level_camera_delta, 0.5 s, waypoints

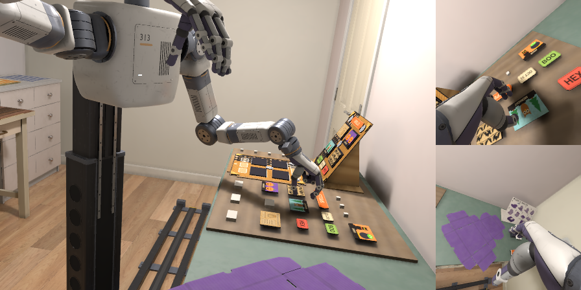R -32 39 669, 0 100 0, 82 0 -57, 96, tips 15 -12 123, 21 106 124, 4 106 125, -13 107 122, -28 104 102. L 337 453 1163, 0 100 0, -99 0 15, 42, tips 15 -18 124, 24 -75 125, 6 -75 125, -10 -40 66, -22 -39 59. Base. Camera 517, 3 26 96, 99 -10 0

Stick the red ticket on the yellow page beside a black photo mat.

R500500500500500500500t500500500 L469505366500498500501t500500500i500500501m500500500r500500500l500500500 B500500500
